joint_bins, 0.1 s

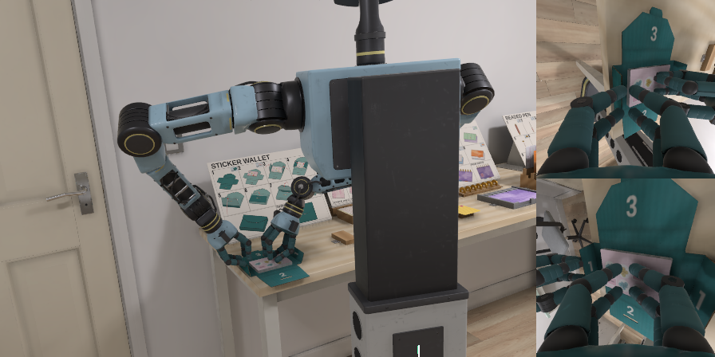R joints 45 -7 -86 63 -112 52 -42, 333 219 830, -15 52 -84, 23 -81 -54, 8, tips 19 -12 131, 19 12 131, -19 12 131, -19 -12 131. L joints 66 90 -118 112 -63 26 -84, 305 308 844, 16 -52 -84, 24 -81 54, 1, tips 19 12 131, 19 -6 129, -19 -9 130, -19 12 131. Torso joints 795. Base. Camera -906 363 1350, 97 -12 -22, -14 -99 -8

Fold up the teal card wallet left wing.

128 128 128 128 128 128 128 35 128 128 128 128 128 128 128 128 128 128 128 128 128 126 128 129 124 126 133 20 128 128 128 128 127 128 128 128 128 128 128 128 128 128 128 128
